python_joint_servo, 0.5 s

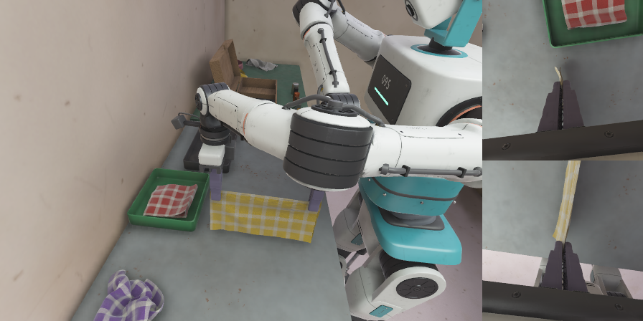R joints 118 -15 -110 102 114 -60 105, 264 116 144, 0 1 -100, 1 -100 -1, 3. L joints 101 25 -107 84 -79 78 58, 510 116 144, -1 0 -100, 1 -100 0, 3. Torso joints 388. Base. Camera 408 623 624, 7 -81 -58, -99 -12 4
right.servo_j([2.061, -0.254, -1.923, 1.780, 1.997, -1.041, 1.825])
right.gripper.move(0.003)
left.servo_j([1.755, 0.429, -1.874, 1.473, -1.373, 1.369, 1.004])
left.gripper.move(0.003)
torso.move(0.388)
base.move(0.000, 0.000, 0.000)

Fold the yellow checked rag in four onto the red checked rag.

right.servo_j([2.014, -0.108, -2.033, 1.992, 1.801, -0.878, 1.922])
right.gripper.move(0.005)
left.servo_j([1.686, 0.294, -1.889, 1.391, -1.411, 1.317, 1.066])
left.gripper.move(0.006)
base.move(0.000, 0.000, 0.001)
